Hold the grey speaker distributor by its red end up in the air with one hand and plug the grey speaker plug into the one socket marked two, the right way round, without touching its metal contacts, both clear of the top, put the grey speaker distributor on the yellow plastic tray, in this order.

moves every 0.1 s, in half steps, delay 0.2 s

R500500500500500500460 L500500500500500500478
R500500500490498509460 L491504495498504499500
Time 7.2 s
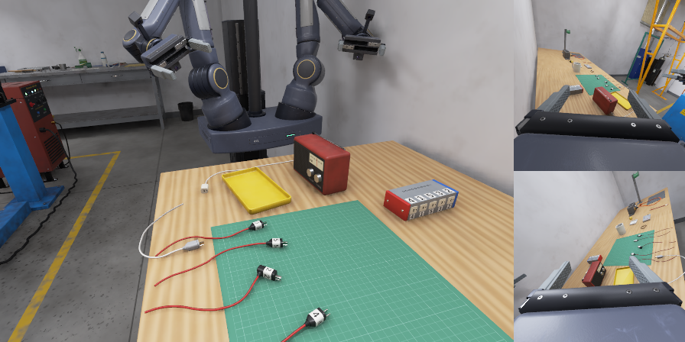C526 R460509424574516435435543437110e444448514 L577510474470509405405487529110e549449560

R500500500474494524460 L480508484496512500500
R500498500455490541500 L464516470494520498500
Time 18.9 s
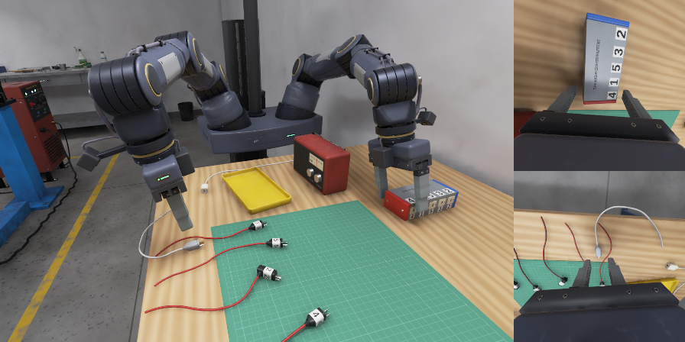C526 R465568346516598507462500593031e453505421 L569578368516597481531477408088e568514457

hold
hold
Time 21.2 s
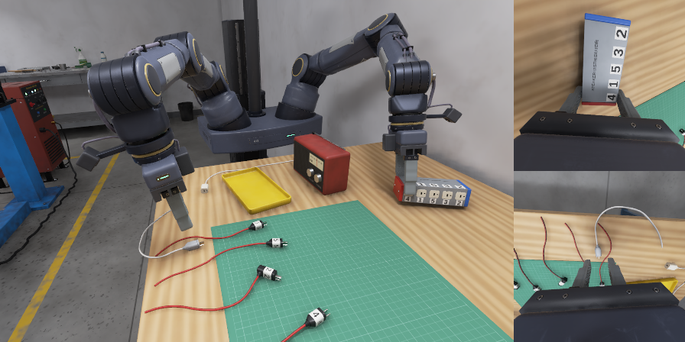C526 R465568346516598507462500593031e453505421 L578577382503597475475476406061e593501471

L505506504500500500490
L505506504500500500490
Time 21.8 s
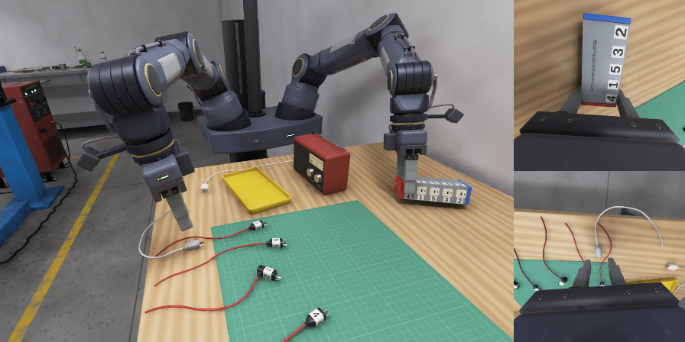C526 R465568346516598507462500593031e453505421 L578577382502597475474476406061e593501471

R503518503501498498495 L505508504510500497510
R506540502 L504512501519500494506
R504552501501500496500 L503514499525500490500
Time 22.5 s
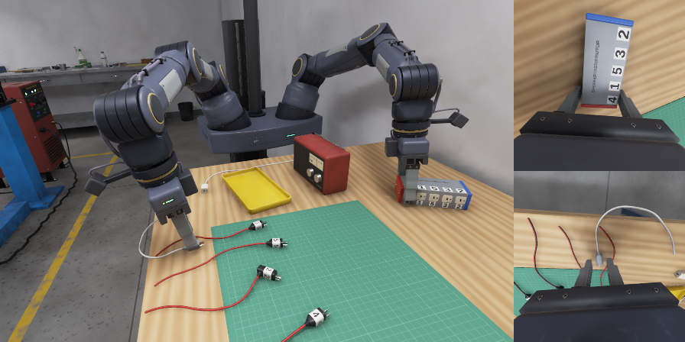C526 R466579345518598508461500592026e453512419 L579580381510599493473496404067e581508462

R500506504 L506506502495498473500
R502504505 L506504500496500477500
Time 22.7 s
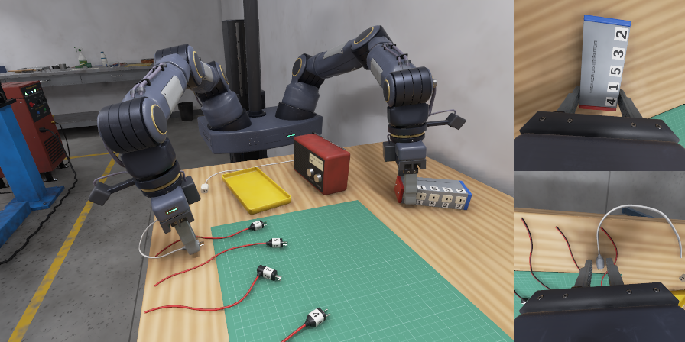C526 R466581346519598508461500592026e453512419 L580581381520598494473499404067e578507461

L506502502496500483500
R501498503 L503500503e499506497
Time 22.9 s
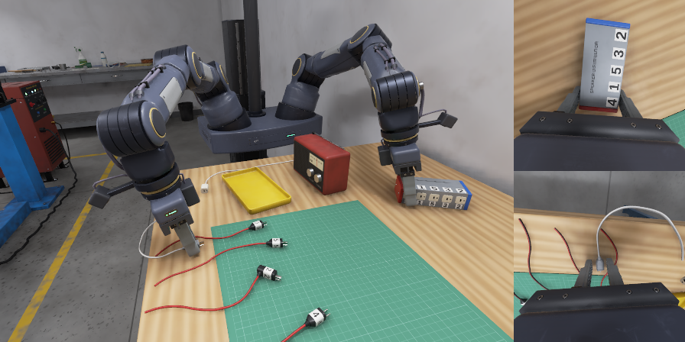C526 R466582346519598508461500592026e453512419 L580582381530595492473500404067e576506461

hold
hold
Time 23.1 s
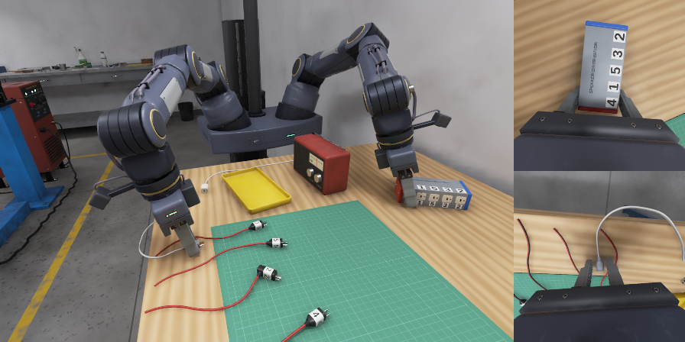C526 R466582346519598508461500592026e453512419 L580582381535593491474500404067e575506461

R500498504
hold
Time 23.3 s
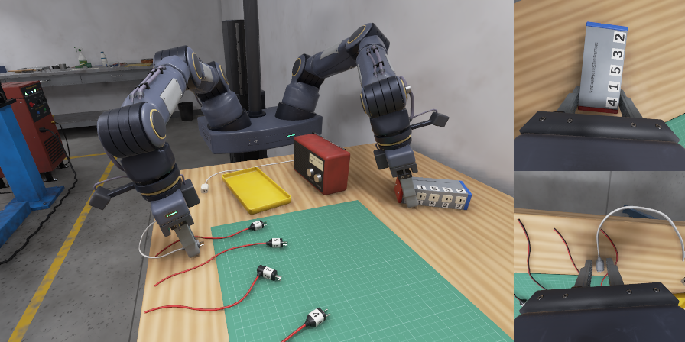C526 R466582346519598508461500592026e453512419 L580582381535593491474500404067e576507461

hold
hold
L499500502
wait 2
R500498504500500500474 L499500502500500500460
L499500502500500500460
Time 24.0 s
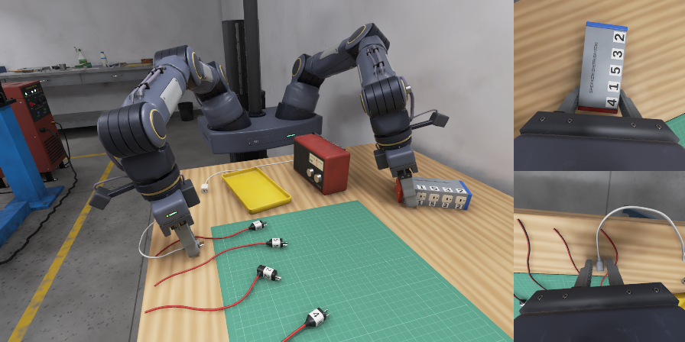C526 R466582346519598508461500592026e453512419 L580582381535593491474500404066e576507461

L501500503500500500460
R501498503 L501500503500500500460
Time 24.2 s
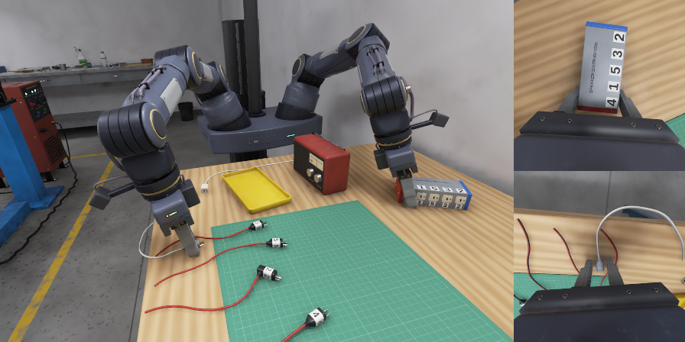C526 R466582346519598508461500592026e453512419 L580582381535593491474500404061e575507461

L501500503500500500490
L501500503500500500490
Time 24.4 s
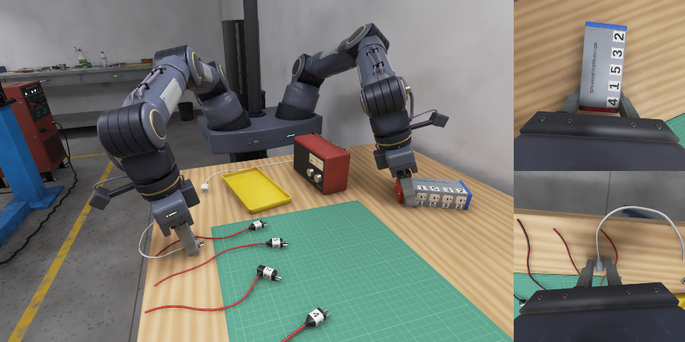C526 R466582346519598508461500592014e453513419 L580582381535593491474500404061e575507461

R500492504 L501490503500500500490
R500482504 L500472504
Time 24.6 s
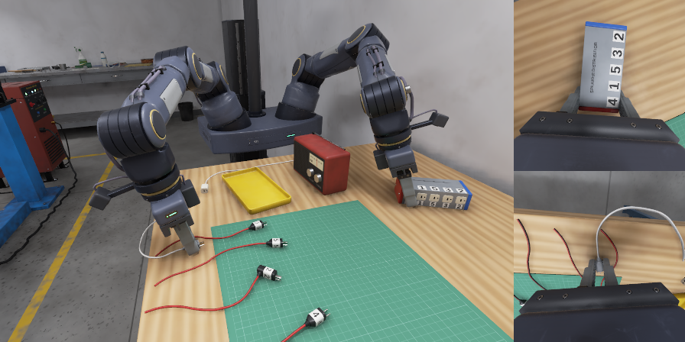C526 R466582346519598508461500592014e453513419 L580582381535593491474500404061e575507461

R501468509497500501500 L496442505500502500500
R503454514496502505500 L492412505499504502500
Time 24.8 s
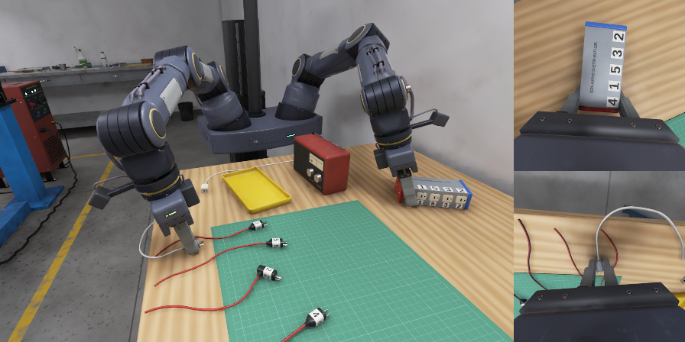C526 R466581346519598508461500592014e453512419 L580580381535593491474500404061e575506461

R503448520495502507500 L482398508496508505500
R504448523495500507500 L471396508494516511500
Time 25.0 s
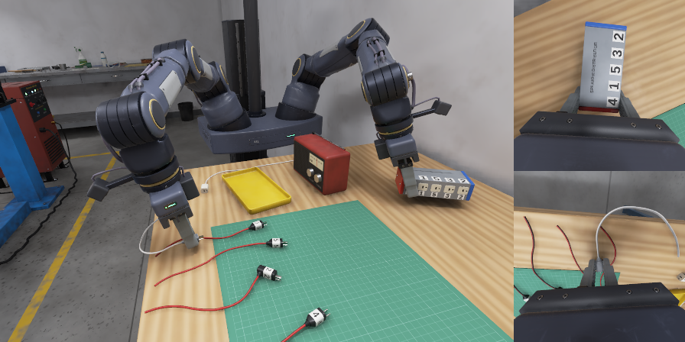C526 R466576347518598507461501592014e453506421 L579571381534594490472500404061e575501463

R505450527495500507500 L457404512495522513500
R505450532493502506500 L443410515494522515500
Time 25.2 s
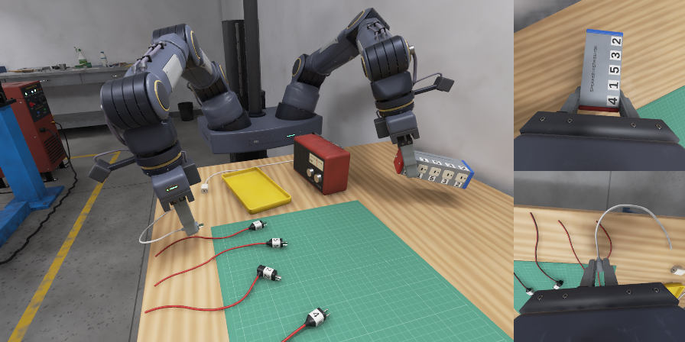C526 R466571349516599505461502592014e453498423 L576560382530595487467497406061e576494466

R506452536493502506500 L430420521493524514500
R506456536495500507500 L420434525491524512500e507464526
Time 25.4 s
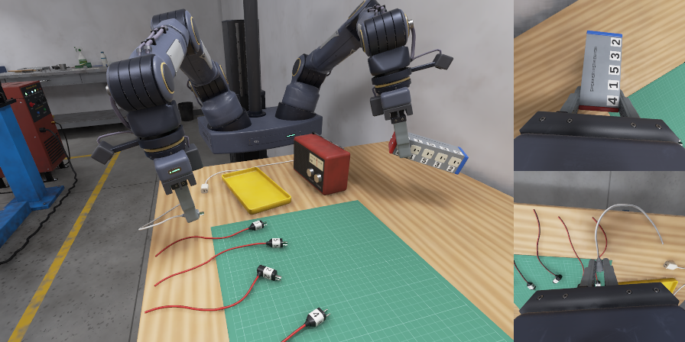C526 R467565352513599502462503592014e453490428 L570550383523596482459493409061e577489470

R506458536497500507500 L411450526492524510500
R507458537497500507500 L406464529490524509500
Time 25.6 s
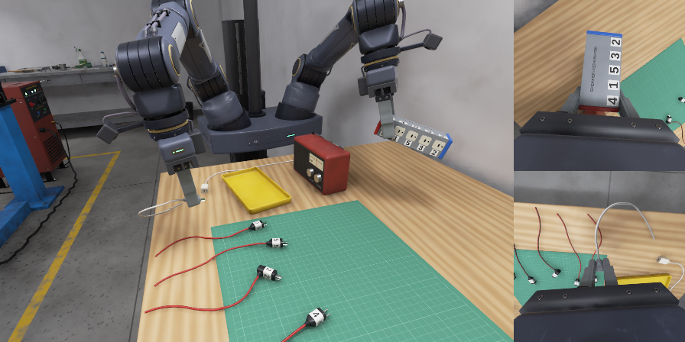C526 R468561356511599500462504592014e453483432 L561542386516596477451488414061e578484473

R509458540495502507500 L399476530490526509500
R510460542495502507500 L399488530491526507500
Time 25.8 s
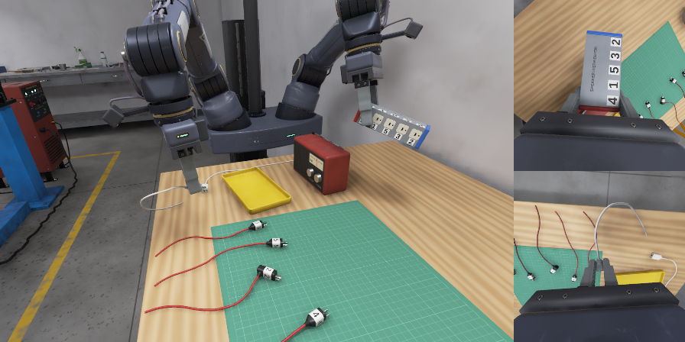C526 R468556359508600499462504592014e453477436 L550539388511596473444483419061e577480476

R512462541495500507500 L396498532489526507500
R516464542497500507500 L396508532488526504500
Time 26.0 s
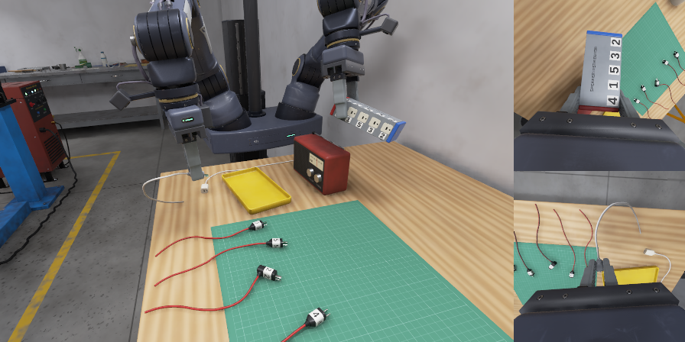C526 R469552364506600497463505593014e453472441 L539537391505595469436479426061e576478477

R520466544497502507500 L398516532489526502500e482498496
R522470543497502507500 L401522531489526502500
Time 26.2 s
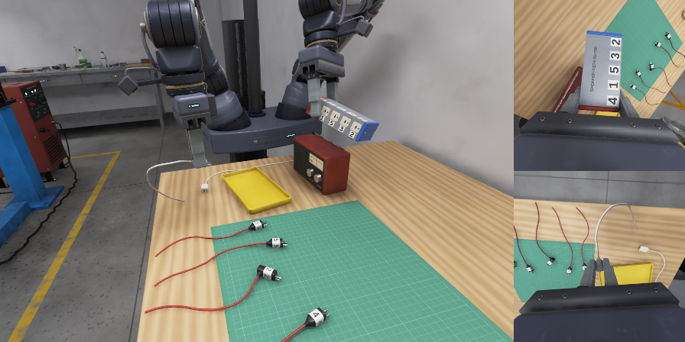C526 R471548368503600495462506592014e454468445 L528538395501593464430475433061e575476478

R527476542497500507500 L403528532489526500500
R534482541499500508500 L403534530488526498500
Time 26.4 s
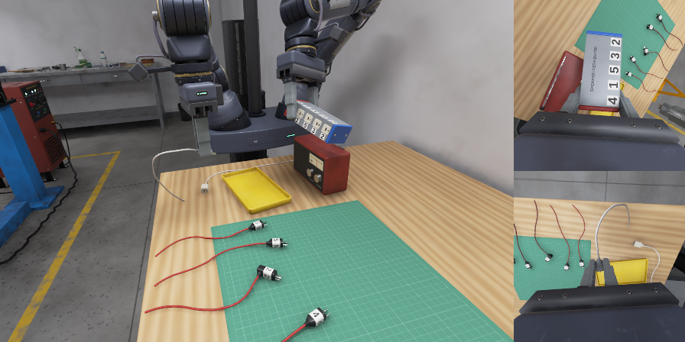C526 R473545373500600494463506593014e454464450 L517541398496592461424472442061e572476477

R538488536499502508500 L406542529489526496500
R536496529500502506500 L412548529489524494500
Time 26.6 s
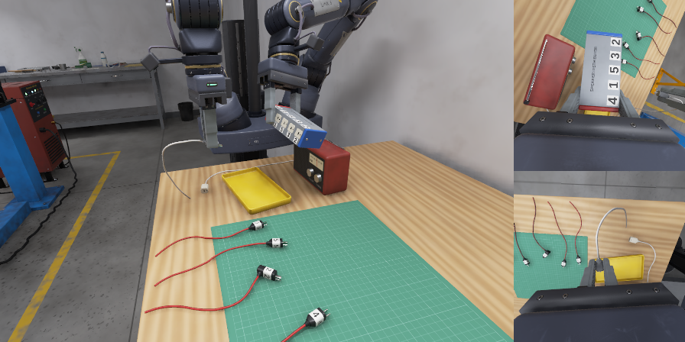C526 R477543377498600493463506593014e455462453 L506545401493590457418470451061e568476476

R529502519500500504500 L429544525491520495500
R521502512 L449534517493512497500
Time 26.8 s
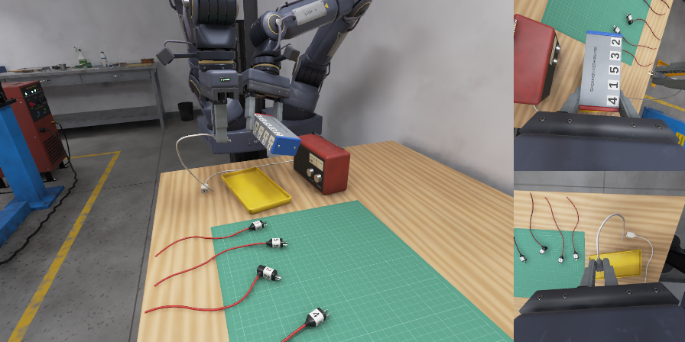C526 R481543380495600493463505593014e457461454 L496550403491589455413471460061e563477474

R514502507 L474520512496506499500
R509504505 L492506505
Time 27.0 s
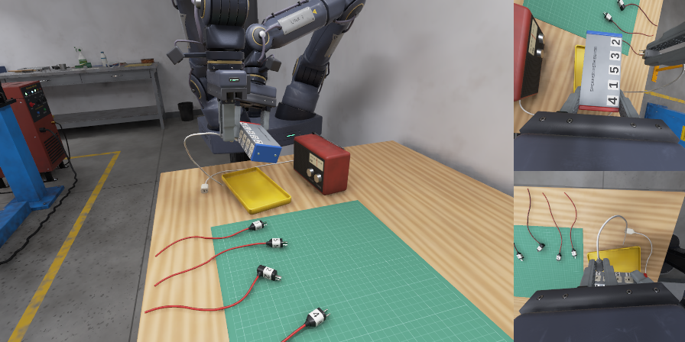C526 R483543381494600493463504593014e459461455 L490555405490588453411471465061e559478472

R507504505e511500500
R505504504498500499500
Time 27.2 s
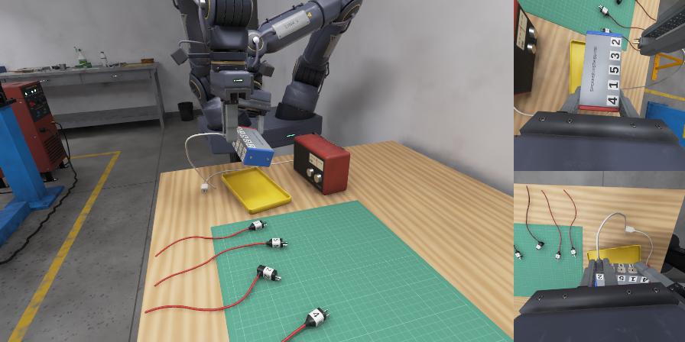C526 R484544381494600493463504593014e459461454 L488556406490588453410471466061e558479472

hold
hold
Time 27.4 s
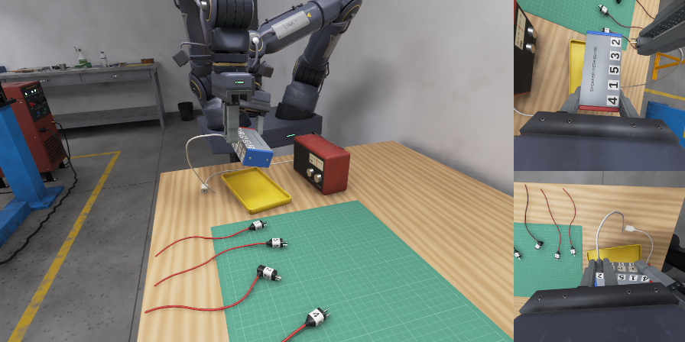C526 R484545381494600493463505593014e460460455 L488556406490588453410471466061e558479472

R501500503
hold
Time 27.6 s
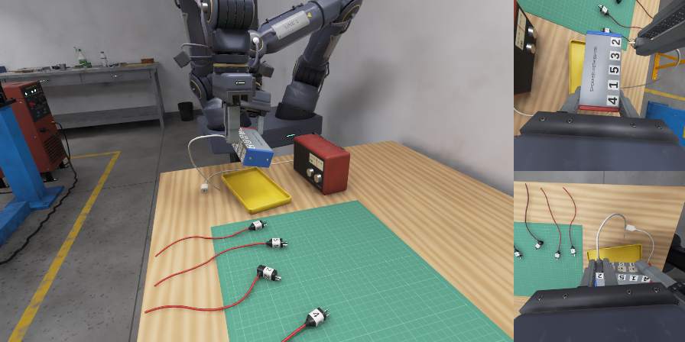C526 R484545381494600492463505593014e460460455 L488556406490588453410471466061e558479472

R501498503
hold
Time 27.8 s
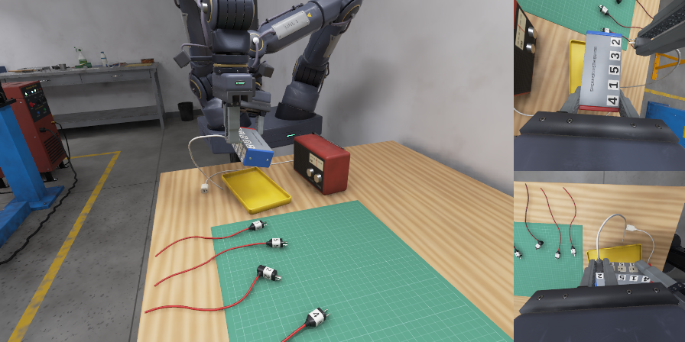C526 R484545381494600492463505593014e460460455 L488556406490588453410471466061e558479472

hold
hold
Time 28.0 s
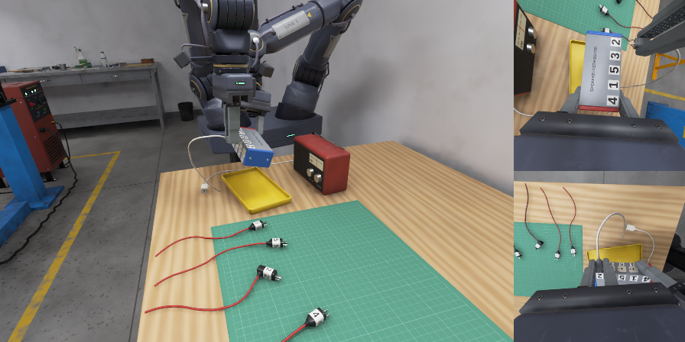C526 R484545381494600492463505593014e460460455 L489556405490588453410471466061e558479472

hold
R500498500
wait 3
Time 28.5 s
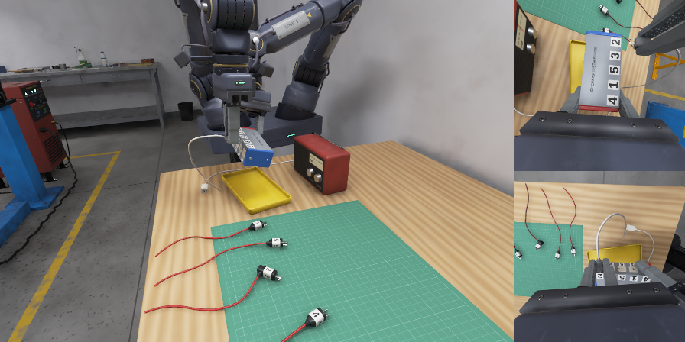C526 R484545381494600492463505593014e460460455 L489556406490588453410471466061e558479472

hold
R501502503506502496500
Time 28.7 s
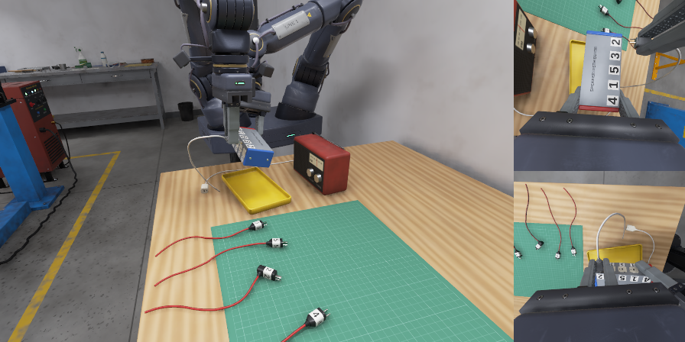C526 R484545381494600492463505593014e460460455 L489556405490588453410471466061e558479472

R499508504514504492500
R495512502521506489500
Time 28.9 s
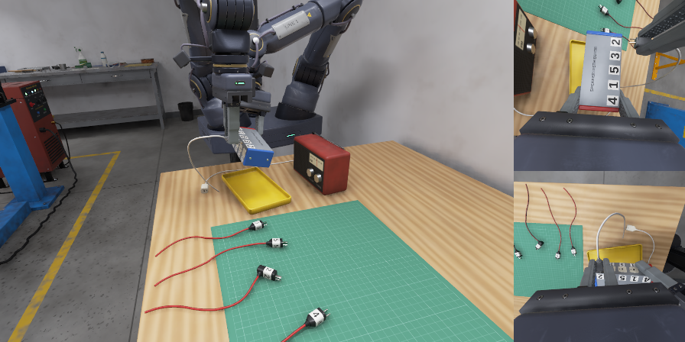C526 R484545381495600493463505593014e460461454 L489556406490588453410471466061e558479472

R493512502524506488500
R496512500521506489500
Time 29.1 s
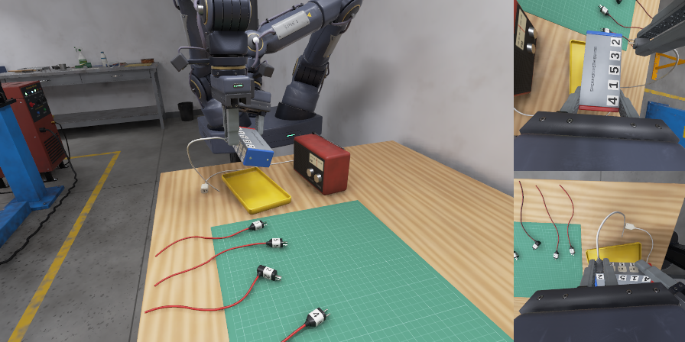C526 R484546381498600500465500594014e459463451 L489556406490588453410471466061e558479472

R497510503516504491500
R500506504508502495500 L503496503
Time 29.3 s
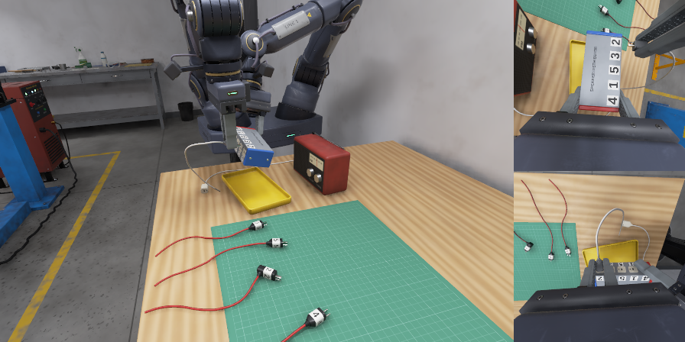C526 R483548381503600509467492594014e459466447 L488556405490588453410471466061e558479472

R503504503
R505502504
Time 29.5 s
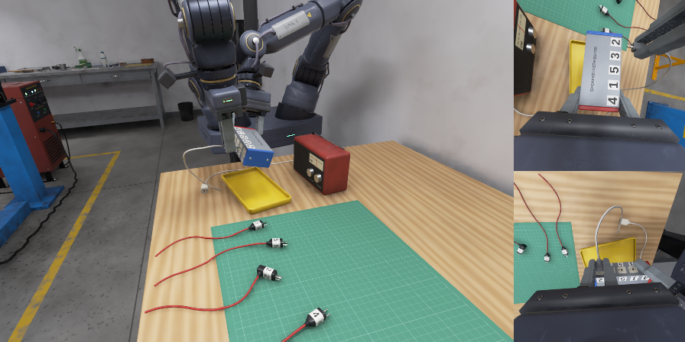C526 R483549381506599514468488594014e458468445 L489556405490588453410471466061e558479472

R503502503
hold
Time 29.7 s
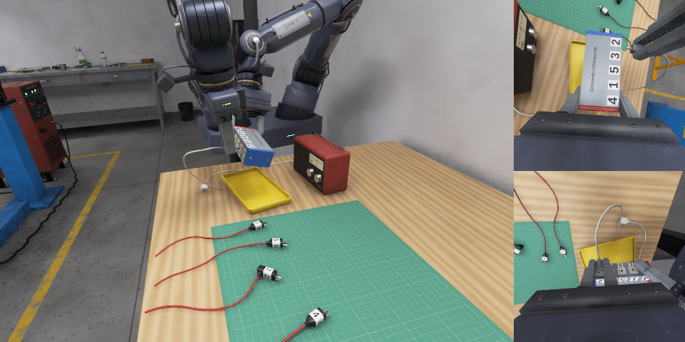C526 R483550381506599515468488594014e459468445 L489556406490588453410471466061e558478472

R501500503
hold
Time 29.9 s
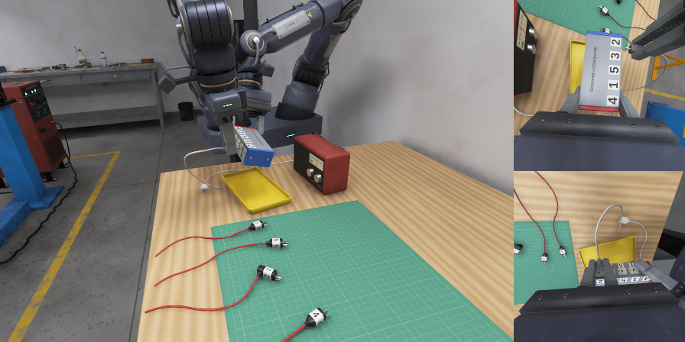C526 R483550381506599514468488594014e459468445 L489556406490588453410471466061e558479472

hold
hold
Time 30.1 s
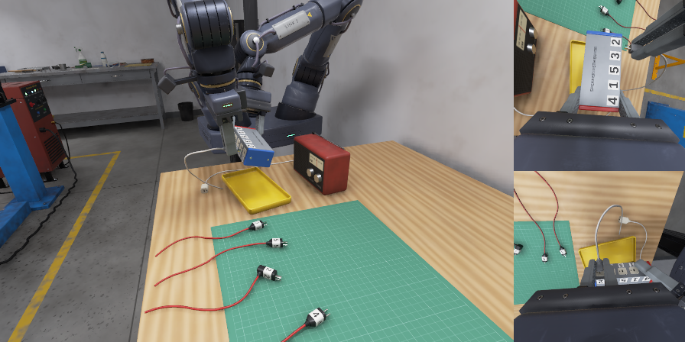C526 R483550381506599514468488594014e459468445 L489556406490588453410471466061e558479472

R506498502
R509498504499502502500
R511500506
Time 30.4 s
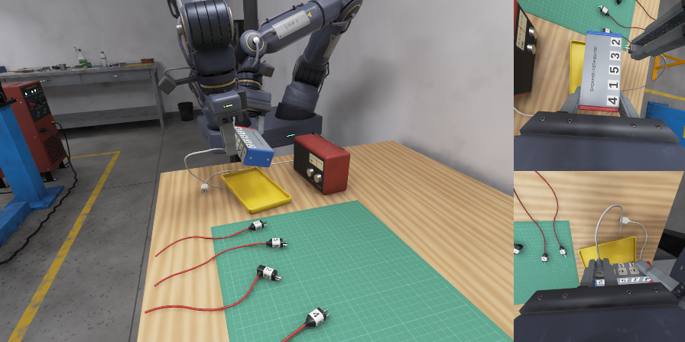C526 R483550381506599514468488594014e459468445 L489556406490588453410471466061e558479472

R507500505
R505502504
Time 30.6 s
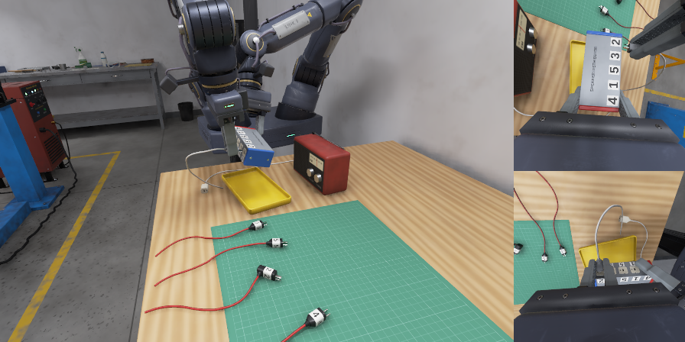C526 R484550381506599514469488594014e459468445 L489556405490588453410471466061e558479472

hold
R502502505
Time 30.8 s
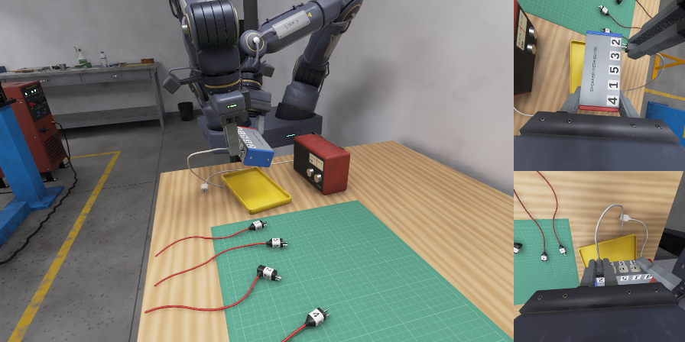C526 R485550381506599514469488594014e460468445 L489556406490588453410471466061e558479472

R502504505 L499496502
R503504503
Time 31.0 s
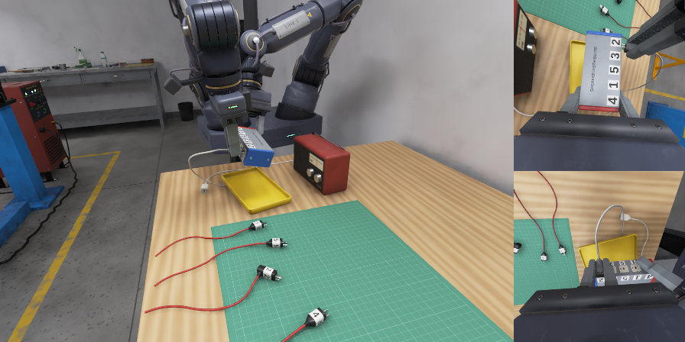C526 R485551381506599514469488594014e460468445 L489556406490588453410471466061e558479472

R503504503 L497496501497502501500
R505502504 L497494503
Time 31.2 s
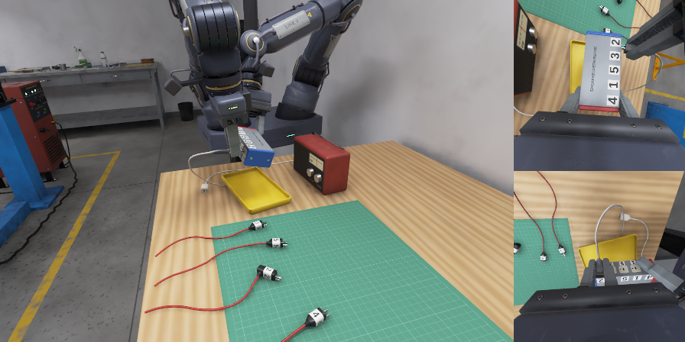C526 R485552382505599514469488594014e460468445 L489556406490588453411472465061e558479472

R509500505 L495492502497504501500e506506496
R511498506501498498500
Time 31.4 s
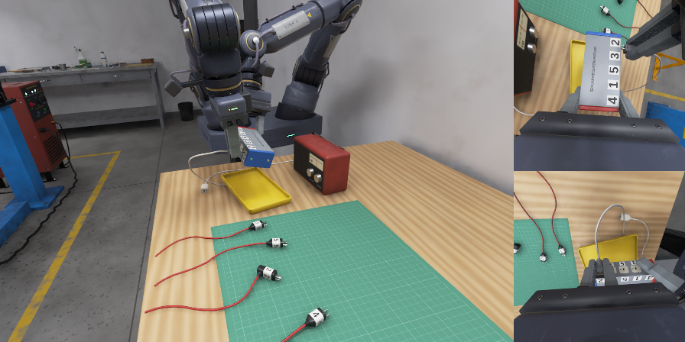C526 R485552382505599514469488594014e460468445 L489556406490588453411471465061e558479472

R511500506 L493492502496506500500
hold
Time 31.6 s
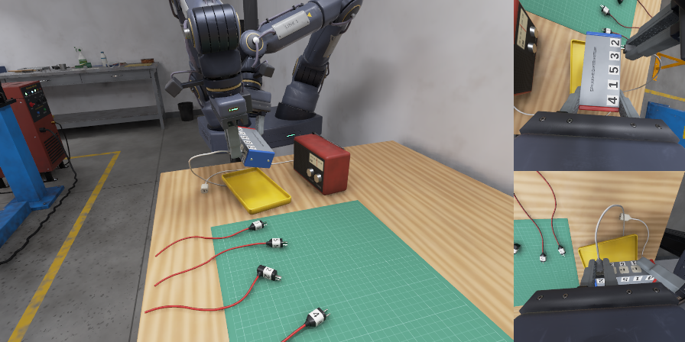C526 R485552382505599514469488594014e460468445 L489556406490588453411472465061e558479471

hold
hold
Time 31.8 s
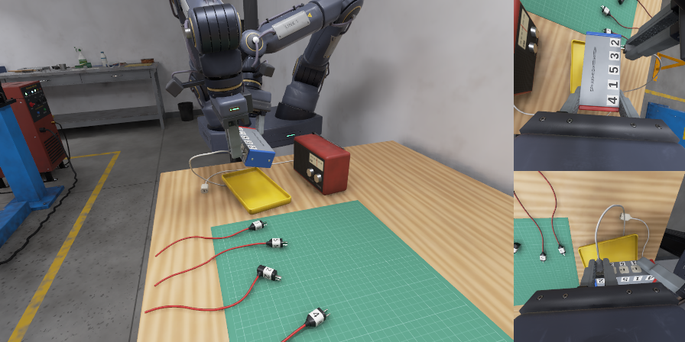C526 R486552382505599514469488594014e460468445 L489556406491588453411472465061e558479471

R505498504502500501500 L496494500497506503500
R499498502504502501500 L497496501497504501500
L499498502
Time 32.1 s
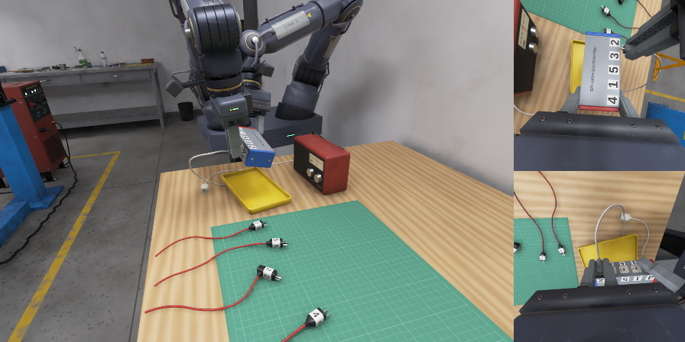C526 R485552382505599514469488594014e460468444 L489556406491588453411472465061e558479471

hold
R503500503
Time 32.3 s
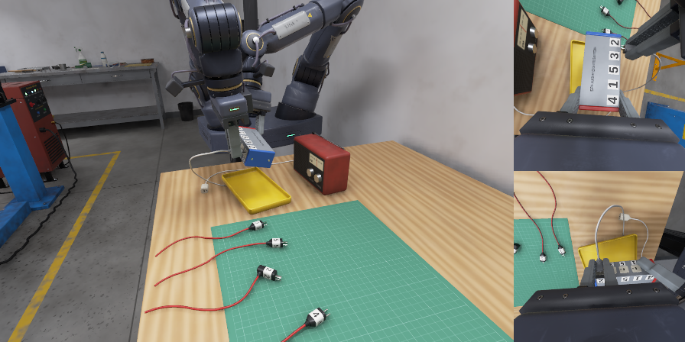C526 R485552382505599516470486594014e460469444 L489556406490588453411471465061e558479471

R503502503
R503504503
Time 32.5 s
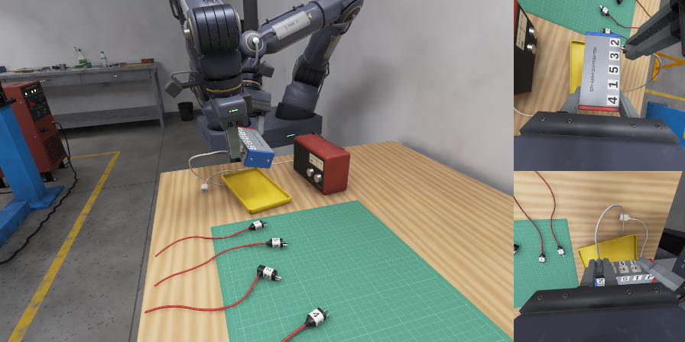C526 R485552382505599516470486594014e460469444 L489556406490588453411471466061e558479471

hold
R505500504 L497492503497502501500
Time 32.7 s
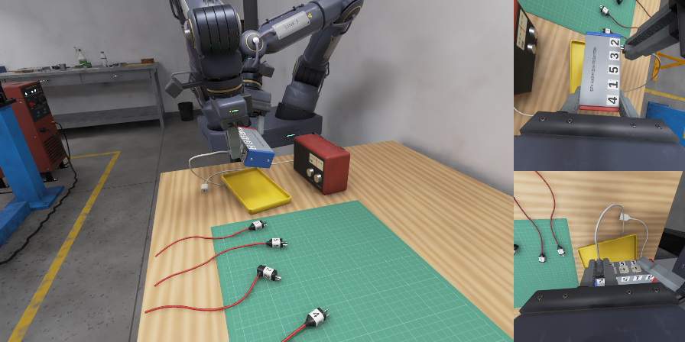C526 R485552382505599516470486594014e460469444 L489556406490588453411471466061e558479471

R507500505 L495492502497504501500
R509500505501498498500 L495492502
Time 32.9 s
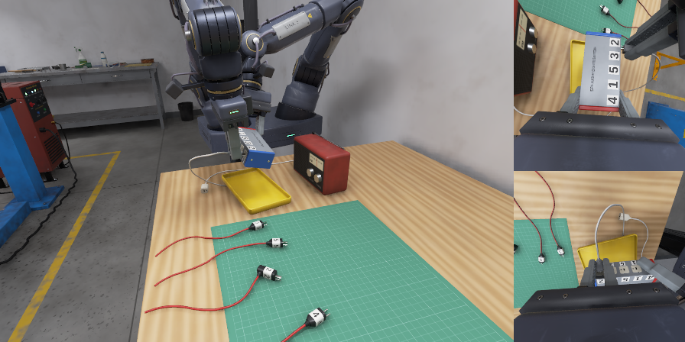C526 R485553382505599516470486594014e460469444 L489556406490588453411472465061e558479471

R509500505 L495492502
hold
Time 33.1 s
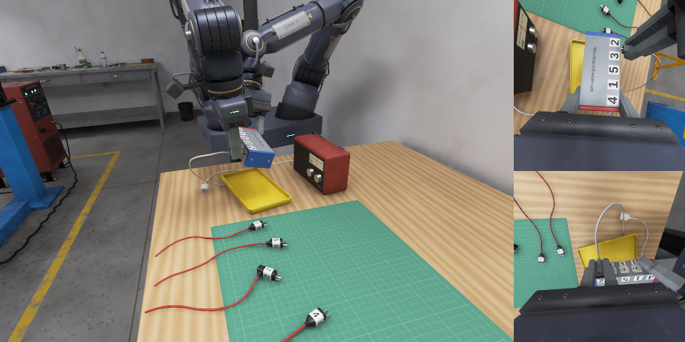C526 R486553382505599516470486594014e461469444 L489556406490588454411472465061e558479471

L495492502495506502500
hold
